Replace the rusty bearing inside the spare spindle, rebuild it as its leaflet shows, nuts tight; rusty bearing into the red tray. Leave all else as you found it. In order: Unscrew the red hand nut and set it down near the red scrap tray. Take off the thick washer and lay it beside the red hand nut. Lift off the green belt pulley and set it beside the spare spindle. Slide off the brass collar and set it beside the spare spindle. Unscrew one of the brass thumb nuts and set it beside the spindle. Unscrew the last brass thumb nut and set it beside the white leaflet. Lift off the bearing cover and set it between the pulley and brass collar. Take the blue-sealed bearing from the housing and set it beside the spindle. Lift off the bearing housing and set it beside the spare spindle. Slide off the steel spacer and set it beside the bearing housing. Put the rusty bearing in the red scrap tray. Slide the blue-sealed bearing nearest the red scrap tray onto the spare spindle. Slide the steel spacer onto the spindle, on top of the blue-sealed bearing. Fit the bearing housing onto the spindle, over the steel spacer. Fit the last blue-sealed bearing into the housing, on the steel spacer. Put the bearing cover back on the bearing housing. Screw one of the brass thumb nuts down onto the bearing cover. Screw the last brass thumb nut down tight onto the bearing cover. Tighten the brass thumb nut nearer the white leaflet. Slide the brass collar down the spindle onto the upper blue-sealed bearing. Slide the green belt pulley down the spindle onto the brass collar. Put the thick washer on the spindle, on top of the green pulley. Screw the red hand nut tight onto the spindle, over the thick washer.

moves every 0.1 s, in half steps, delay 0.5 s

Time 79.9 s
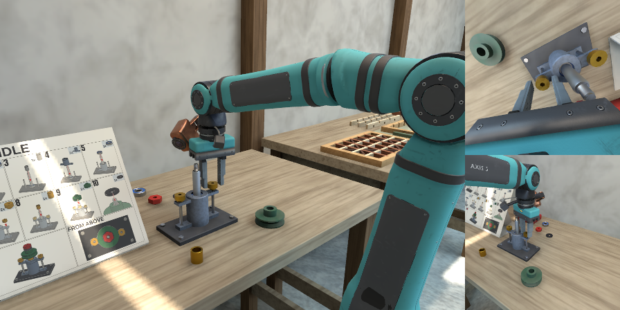C518 R486599483500600500407499462037

R502500499502658499500
R501500499501658499500
R501500498500658500500
R501502498500652500500
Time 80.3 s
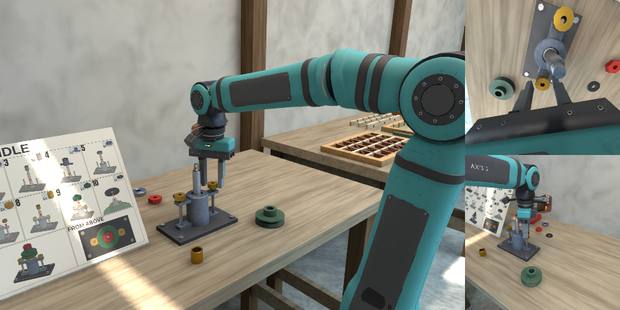C518 R486599483500600500410500543037

R500502500500614500500
R500502500500568500463
hold
hold
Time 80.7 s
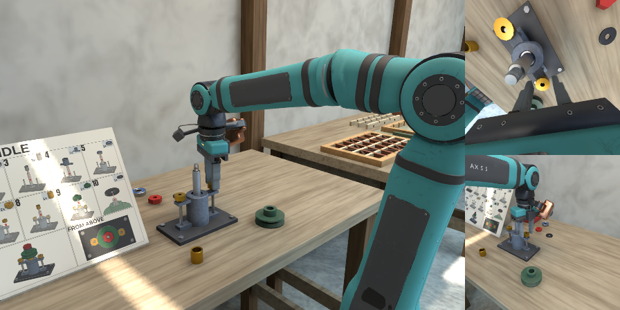C518 R486599483500600500471500596037

R501500498
R501500497500494500500
R501500497500454500500
R501500497500408500500
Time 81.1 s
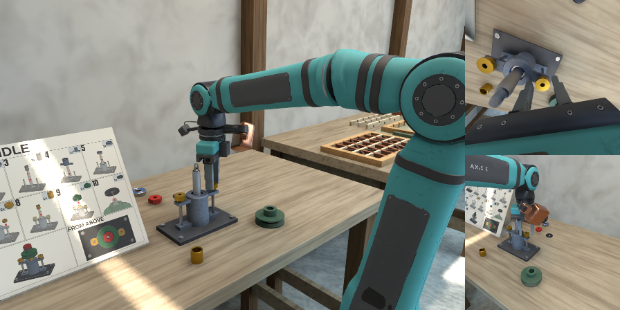C518 R486599483500600501528499596028

R502500499498370501500
R502500498500352500500
R502500498500344500500
R502498499500342500500
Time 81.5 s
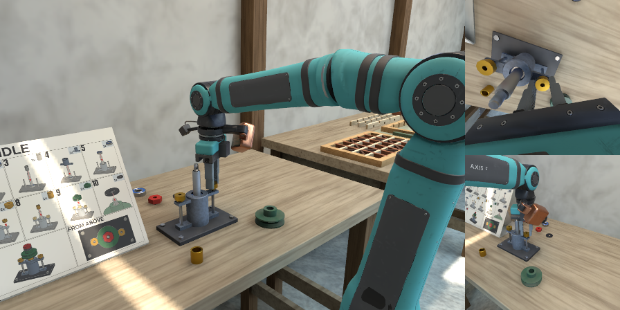C518 R486599483500600501529499596026

R501498498500342500500
R501498498500342500500
R500498500500342500500
R500496500500340500500
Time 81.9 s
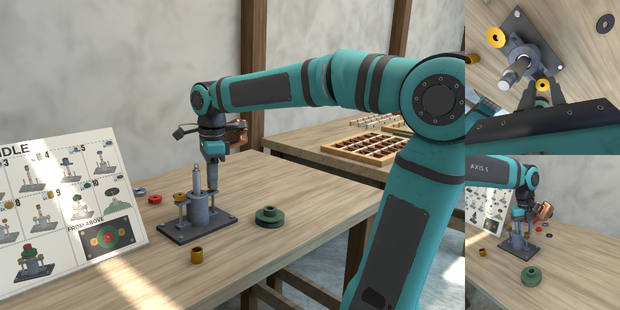C518 R486599483500600500467500594026

R500496500500340500500
R500496500500340500500
R500496500500340500500
R500494500500340500500
